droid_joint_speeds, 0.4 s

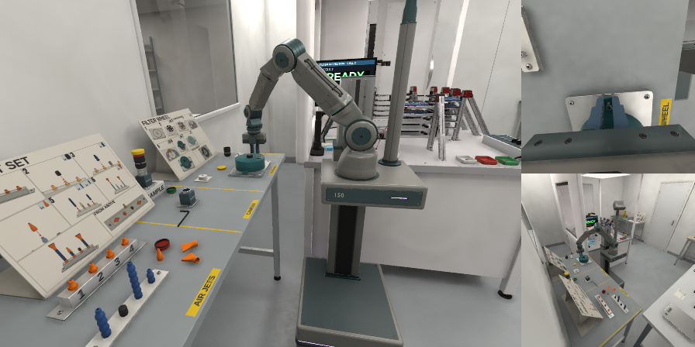R joints 92 38 -32 104 28 45 -136, -155 -458 34, 0 -1 -100, 3 100 -1, 13. Torso joints 513. Base. Camera 1064 -143 420, -91 -22 -35, -22 98 -5

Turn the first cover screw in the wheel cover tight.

[-0.05, 0.01, 0.01, 0.00, 0.00, -0.01, 0.06, 0.88, 0.000, 0.000, 0.000, -0.002]
